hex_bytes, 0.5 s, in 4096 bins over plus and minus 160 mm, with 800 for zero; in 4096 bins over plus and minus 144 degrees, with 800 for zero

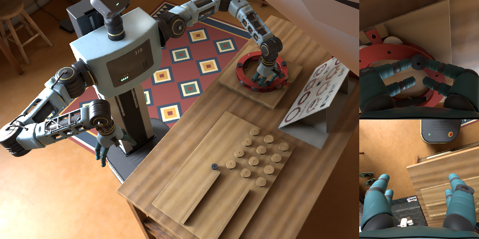R -305 1034 620, 0 100 0, 78 0 62, 112, tips 19 -66 131, 19 66 131, -19 66 131, -19 -66 131. L 305 1194 1044, 1 100 1, -80 1 -60, 21, tips 19 18 109, 19 -20 109, -19 -14 107, -19 14 107. Base. Camera 1248, -6 81 58, 100 7 0

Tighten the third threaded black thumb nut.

8008008008008008000008008008008008008008008008008008008008867277FB7FD80AB91D528008008008007F38068007F4802800810807800800800
